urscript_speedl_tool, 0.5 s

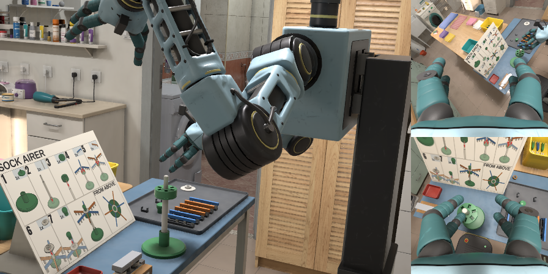R -71 372 1340, -70 71 10, 15 1 99, 53, tips 19 -34 131, 19 34 131, -19 35 131, -19 -35 131. L -180 51 995, -42 56 71, 90 33 27, 112, tips 19 66 131, 19 -66 131, -19 -66 131, -19 66 131. Base. Camera 614, 1 22 97, 100 -5 0

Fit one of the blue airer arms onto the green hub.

speedl(in_tool([-0.083, 0.153, 0.106, -0.21, -0.01, 0.22]), a=5) # right
rq_move(215) # right
set_thumb([0.000, 0.025, -0.004]) # right
set_index([0.000, -0.023, -0.004]) # right
set_middle([0.000, -0.026, -0.004]) # right
set_ring([0.000, 0.024, -0.004]) # right
speedl(in_tool([0.001, 0.000, 0.001, 0.00, 0.00, 0.00]), a=5) # left
rq_move(0) # left
set_thumb([0.000, 0.000, 0.000]) # left
set_index([0.000, 0.000, 0.000]) # left
set_middle([0.000, 0.000, 0.000]) # left
set_ring([0.000, 0.000, 0.000]) # left
set_base([0.000, 0.000, 0.000])
